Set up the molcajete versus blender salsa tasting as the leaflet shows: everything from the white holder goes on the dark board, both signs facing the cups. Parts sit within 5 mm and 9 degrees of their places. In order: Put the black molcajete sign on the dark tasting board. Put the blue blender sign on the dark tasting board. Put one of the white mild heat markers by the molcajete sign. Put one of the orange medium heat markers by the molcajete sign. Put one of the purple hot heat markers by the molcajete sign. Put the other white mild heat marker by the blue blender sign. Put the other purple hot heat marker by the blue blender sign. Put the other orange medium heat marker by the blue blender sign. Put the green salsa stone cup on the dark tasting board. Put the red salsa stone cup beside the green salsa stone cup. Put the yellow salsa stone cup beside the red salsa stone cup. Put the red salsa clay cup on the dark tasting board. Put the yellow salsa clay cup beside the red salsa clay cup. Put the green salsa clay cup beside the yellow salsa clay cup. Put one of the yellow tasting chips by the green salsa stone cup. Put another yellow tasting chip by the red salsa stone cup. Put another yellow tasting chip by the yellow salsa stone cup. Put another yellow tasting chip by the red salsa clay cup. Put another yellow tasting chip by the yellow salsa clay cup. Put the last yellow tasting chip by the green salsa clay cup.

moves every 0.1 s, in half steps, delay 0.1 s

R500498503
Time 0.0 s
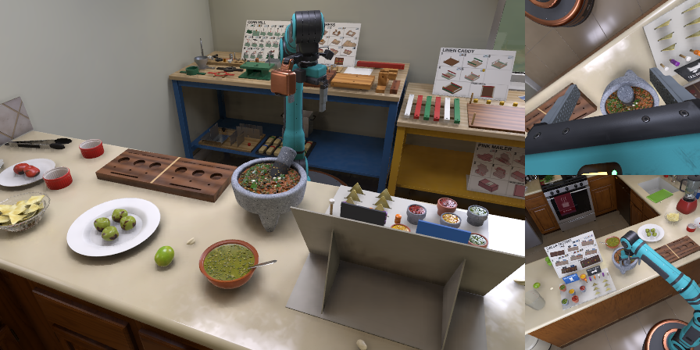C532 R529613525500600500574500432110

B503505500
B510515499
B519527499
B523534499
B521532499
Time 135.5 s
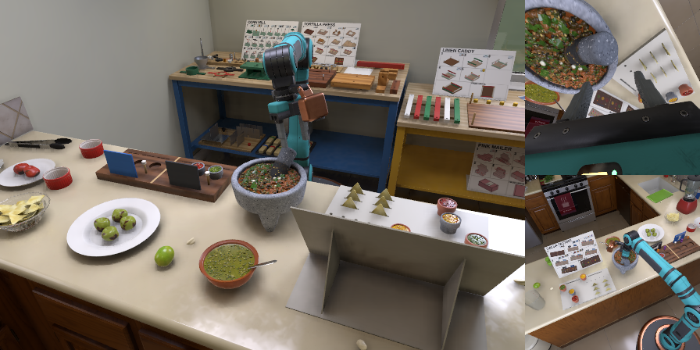C532 R521630495516595475583500556066

R637526441
R636528442
R634530444
R636530442
R636530442
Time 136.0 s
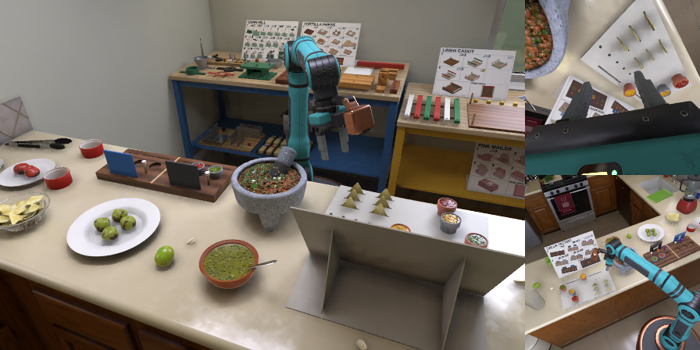C532 R549635483516595475583500556066

R636530442
R636528445
R636526445
R636528442
R636528442
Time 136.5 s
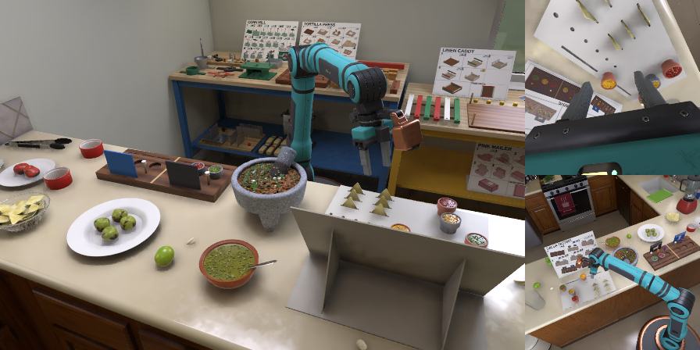C532 R577641471517595475583500556066

R634532444
R633536445
R630542445
R628550446
R615560454
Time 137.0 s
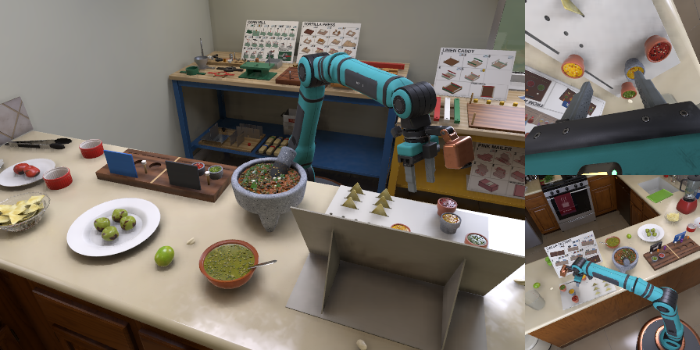C532 R604648459517595475583500556066

R595568462
R566566475
R537556487
R517540496
hold
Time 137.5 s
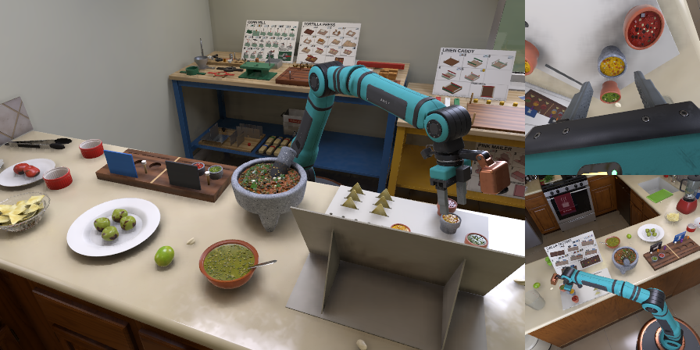C532 R622662451517595475583500556066

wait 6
R499496504
hold
hold
R499508504
R499522504
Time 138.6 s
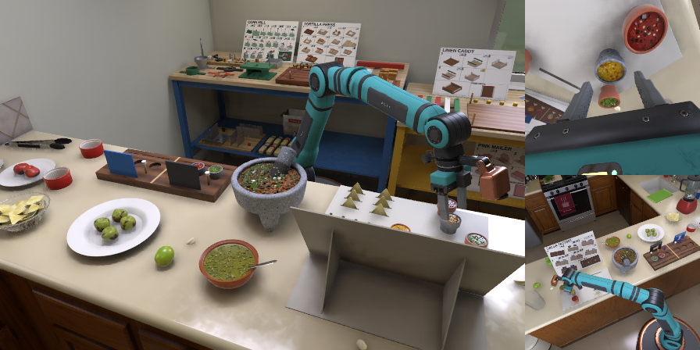C532 R623665451517595475583500556066

R499536504
R500542503
R499538502
R500526503
R500514503
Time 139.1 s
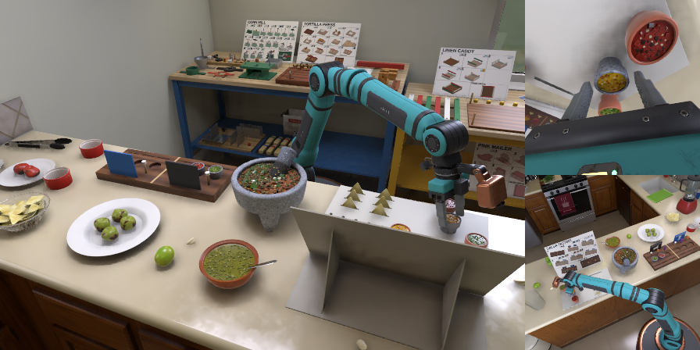C532 R623672451517595475583500556066

hold
hold
hold
R499498502500500500460
R499498502500500500460
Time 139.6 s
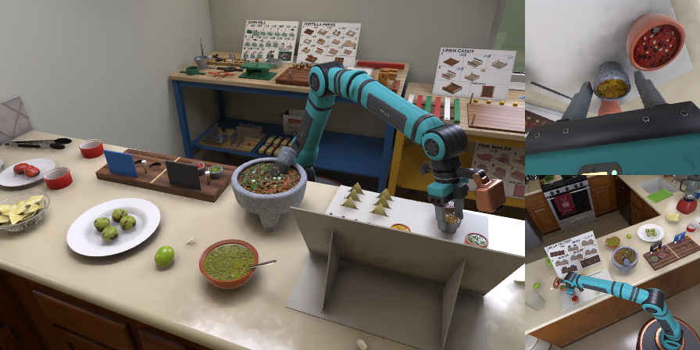C532 R623674451517595475583500556066

R499496502500500500460
R499496502500500500490
R497494503500500500490
R499484504500500500490
R497468503
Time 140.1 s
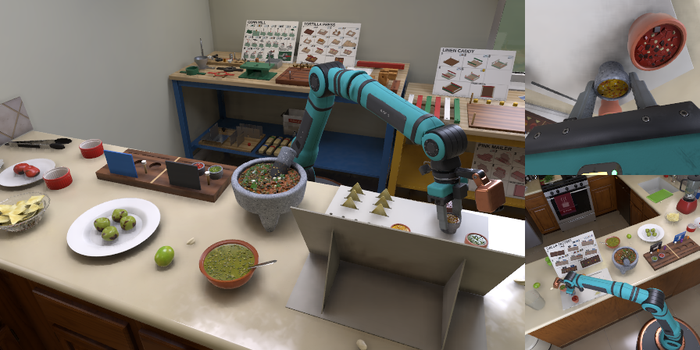C532 R623674451517595475583500556051

R492440504
R476418503
R444406507499502502500
R412408511
R386420514500504500500
